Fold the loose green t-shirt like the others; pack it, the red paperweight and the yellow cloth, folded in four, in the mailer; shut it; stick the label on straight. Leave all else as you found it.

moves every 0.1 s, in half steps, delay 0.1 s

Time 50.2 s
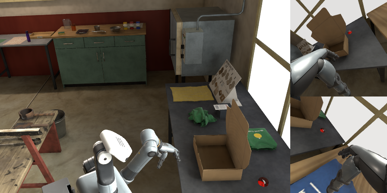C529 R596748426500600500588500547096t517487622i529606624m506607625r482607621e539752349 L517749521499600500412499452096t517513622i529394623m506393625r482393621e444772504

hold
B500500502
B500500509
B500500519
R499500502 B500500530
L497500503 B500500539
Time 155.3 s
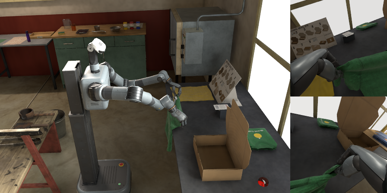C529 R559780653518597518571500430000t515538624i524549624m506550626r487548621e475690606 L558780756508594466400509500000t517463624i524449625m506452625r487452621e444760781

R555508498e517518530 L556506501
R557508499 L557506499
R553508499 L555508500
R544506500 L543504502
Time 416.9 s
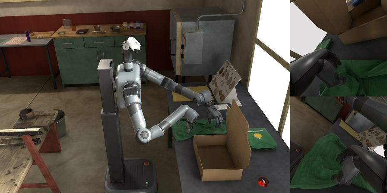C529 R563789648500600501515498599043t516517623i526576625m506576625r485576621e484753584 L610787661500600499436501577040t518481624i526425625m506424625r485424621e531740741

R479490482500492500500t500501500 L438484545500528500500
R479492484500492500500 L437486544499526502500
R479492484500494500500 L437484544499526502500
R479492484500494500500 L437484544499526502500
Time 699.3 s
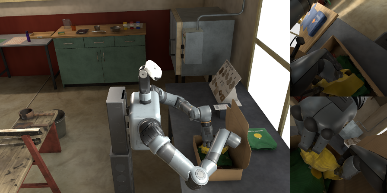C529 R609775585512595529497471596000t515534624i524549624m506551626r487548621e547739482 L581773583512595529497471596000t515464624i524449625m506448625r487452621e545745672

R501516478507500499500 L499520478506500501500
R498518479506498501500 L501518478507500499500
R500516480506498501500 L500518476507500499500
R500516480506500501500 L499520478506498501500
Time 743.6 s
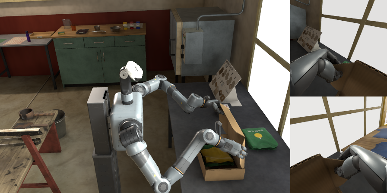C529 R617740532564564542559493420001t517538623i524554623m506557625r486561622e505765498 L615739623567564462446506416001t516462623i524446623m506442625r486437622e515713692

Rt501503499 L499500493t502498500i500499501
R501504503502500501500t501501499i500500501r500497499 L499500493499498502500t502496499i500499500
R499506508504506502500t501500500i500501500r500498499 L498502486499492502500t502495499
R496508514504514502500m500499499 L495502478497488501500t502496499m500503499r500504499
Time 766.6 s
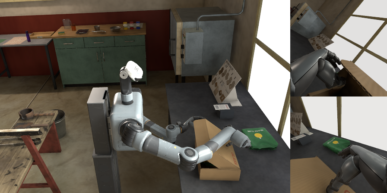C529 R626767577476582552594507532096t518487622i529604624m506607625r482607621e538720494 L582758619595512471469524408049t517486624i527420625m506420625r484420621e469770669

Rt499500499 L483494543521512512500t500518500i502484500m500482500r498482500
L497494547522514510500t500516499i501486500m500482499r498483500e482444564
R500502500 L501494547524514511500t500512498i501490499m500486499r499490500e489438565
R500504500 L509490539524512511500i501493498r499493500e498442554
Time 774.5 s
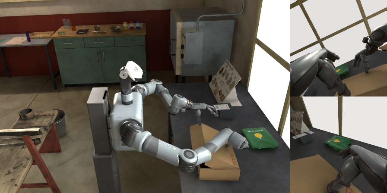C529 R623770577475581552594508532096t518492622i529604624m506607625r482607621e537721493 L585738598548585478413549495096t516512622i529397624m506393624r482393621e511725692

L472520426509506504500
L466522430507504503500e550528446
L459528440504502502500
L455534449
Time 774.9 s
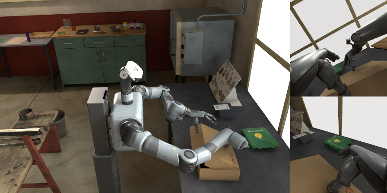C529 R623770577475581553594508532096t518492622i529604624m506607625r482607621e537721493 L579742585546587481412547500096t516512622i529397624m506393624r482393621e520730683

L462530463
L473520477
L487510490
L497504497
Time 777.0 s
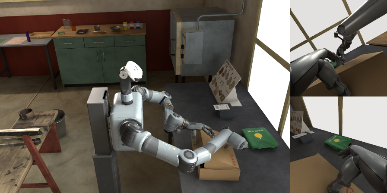C529 R623771577476582552594507532096t517492622i529604624m506607625r482607621e537722493 L577758577545587480411546500096t517515621i529396624m506393624r482393621e521739676

Rt500501501 L521518498t501495502
L521516498t501494502
R500504500t501500500 L520514500501500498500t501492502
L516512498t500491503
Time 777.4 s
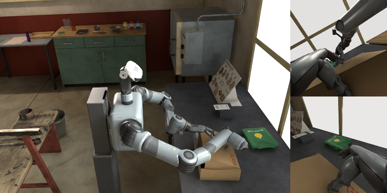C529 R623771577476582553594507532096t517494623i529604624m506607625r482607621e536722492 L581762577544587480411545500096t517517620i529396624m506393624r482393621e521740675

L516508498t500490503
L513506499
Rt501498500 L511502500t501490503
R499504502
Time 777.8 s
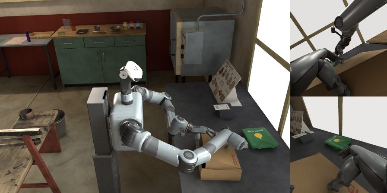C529 R623771577476582553594507532095t518495623i529604624m506607625r482607621e536722492 L583764577544587481411545500096t517516621i529396624m506393624r482393621e521741675

Lt501490503
L504500500t501489503
hold
hold
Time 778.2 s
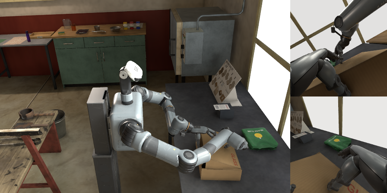C529 R622771577476582552594507532095t518495623i529604624m506607625r482607621e536722492 L583764577545587481411545500096t517515621i529396624m506393624r482393621e521741675

Rt499498499 Lt500491502
Lt500492501
Lt500493501
Rt499498500 Lt500496500
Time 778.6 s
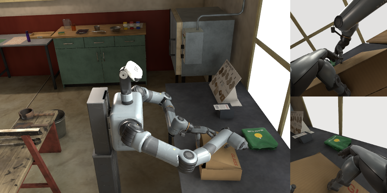C529 R622771577476582553594507532094t518495623i529604624m506607625r482607621e536722492 L583764577545587481411545500096t517512622i529395624m506393624r482393621e521741675

Lt500496501
Lt500496501
hold
hold
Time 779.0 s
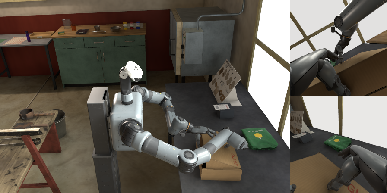C529 R623771577475581553594507532094t518495623i529604624m506607625r482607621e536722492 L583764577545587481411546500096t517513621i529395624m506393624r482393621e521741675

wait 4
Lt501495501
hold
Rt498497499
hold
hold
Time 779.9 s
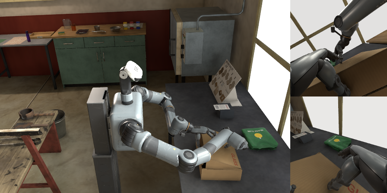C529 R623771577475581553594507532094t518495623i529604624m506607625r482607621e536722493 L583764577545587481411546500096t517511621i529395624m506393624r482393621e521741675

hold
hold
hold
hold
hold
hold
hold
hold
hold
hold
hold
hold
Lt500496501
hold
hold
Rt499498500 Lt500495501
hold
hold
hold
hold
Rt499497499
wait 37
L507498499
L509498500
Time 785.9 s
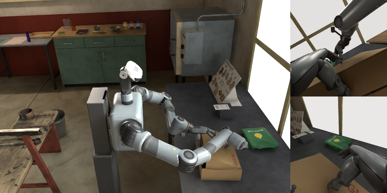C529 R623771577475581553594507532094t518495623i529604624m506607624r482607621e536722493 L583764577545587481411546500096t517511621i529395624m506393624r482393621e521741675

L509498500
L509496500e507490499
L510496498e507492499
L509498500
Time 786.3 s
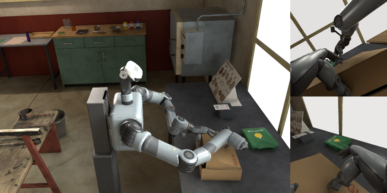C529 R623771577476581553594507532094t518495623i529604624m506607625r482607621e536722493 L584764577545587481411546500096t517512621i529395624m506393624r482393621e522739675

hold
L506498501
hold
L504498500
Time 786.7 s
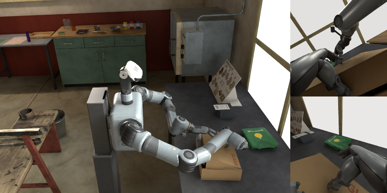C529 R623771577475581553594508532094t518495623i529604624m506607625r482607621e537722493 L585764576545587481411546500096t517512621i529395624m506393624r482393621e522740675

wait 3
L503502499t501496501
R497508501 L500504500
R496508500 L500508500
L500510500
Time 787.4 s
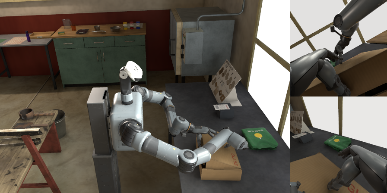C529 R623771577475581552594507532094t518495623i529604624m506607625r482607621e536722492 L584764576545587481411546500096t517512621i529395624m506393624r482393621e522740675

R495508502 L498508499
L498508499
L497508501
R497506501 L497508501
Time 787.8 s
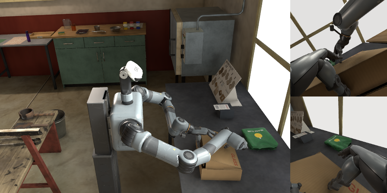C529 R622772577476581553594507532093t518496623i529604624m506607624r482607621e536722492 L584766577545587481411546500096t517511621i529395624m506393624r482393621e521741675

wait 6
Lt500496501
hold
hold
Rt500497499
hold
hold
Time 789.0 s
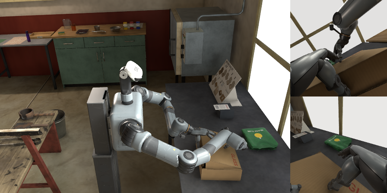C529 R622772577476581553594507532094t518495623i529604624m506607625r482607621e536722492 L583767577545587481411546500096t517511622i529395624m506393624r482393621e521741675

Lt500496501
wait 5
L503500499
hold
Lt500496501
hold
hold
Rt499498500
hold
hold
R497504501 L500504500
L500506500
R496506500 L500508500
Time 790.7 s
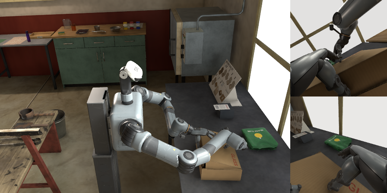C529 R621772578476581553594507532094t518495623i529604624m506607624r482607621e536722492 L583768577545587481411546500096t517511622i529395624m506393624r482393621e521742675

L498506499
L494504499
L487498501500500500500
L478494501505500504500
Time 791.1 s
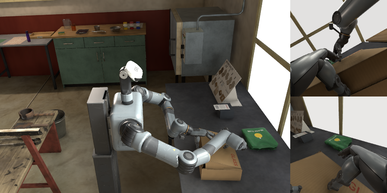C529 R621772577476581553594507532094t518495623i529604624m506607625r482607621e536723491 L582769577545587481411546500096t517510622i529395624m506393624r482393621e520742675

L471490502508500506500t500502500e507492499
L472488505512500508500t500505499
L475490511513500510500
L477492512512498512500
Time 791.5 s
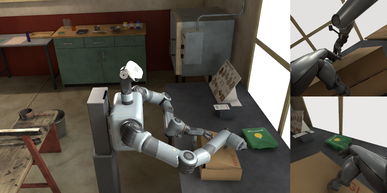C529 R621772577475581553594507532094t518495623i529604624m506607625r482607621e536723491 L577767578541590485409542502096t517510622i529395624m506393624r482393621e521741675

L479492513513498510500
L477492512515500511500t500501500
L479494513513500510500
L486504507508500508500
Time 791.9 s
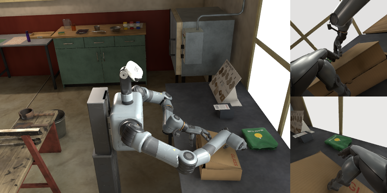C529 R621773577475581553594507532094t518495623i529604624m506607625r482607621e536723491 L571766580534594494406534506096t517513622i529395624m506393624r482393621e522740674

L492512503
hold
hold
hold
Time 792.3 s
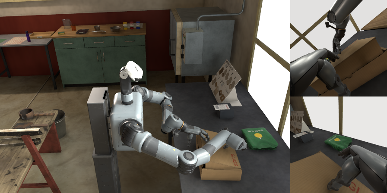C529 R621773577475581553594507532094t518495623i529604624m506607625r482607621e536723491 L569767582531595498405531507096t517513622i529395624m506393624r482393621e522740674

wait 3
L498504499
L496508500501500498500
L496510500
L496510500
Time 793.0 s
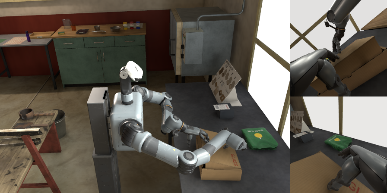C529 R621773577475581553594507532094t518495623i529604624m506607625r482607621e536723491 L569768582531595498405531507096t517513622i529395624m506393624r482393621e522740674

L497512501
L497514501
L497512501
Rt499497499 L497514501m500501500e500498500
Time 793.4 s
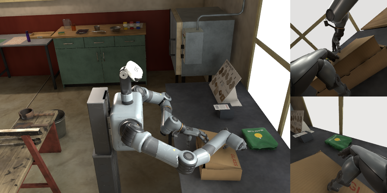C529 R621773578476582553594507532096t517493623i529604624m506607625r482607621e536723491 L568770582532595498406532507096t517513622i529394624m506392624r482393621e521741675

Rt499495499 L497516501
Rt500495499 L497514501
L498512499i500499500
Rt500498500 L498512499m500502501
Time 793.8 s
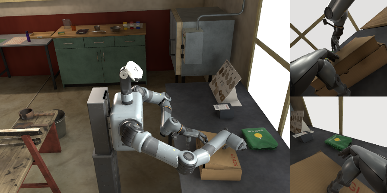C529 R621773578476582553594507532096t517488622i529604624m506607624r482607621e536723491 L568773582532595498406532507096t517513622i529394624m506392624r482393621e521741675

L497514501
L497514501
L498514499
L498512499
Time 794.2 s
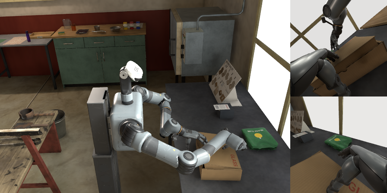C529 R621773578476582553594507532096t517487622i529604624m506607625r482607621e536723491 L567775582532595498405532507096t517513622i529393623m506392625r482393621e520742675

L500512500i500501500
L500510500
L500510500m500503500
L498510499
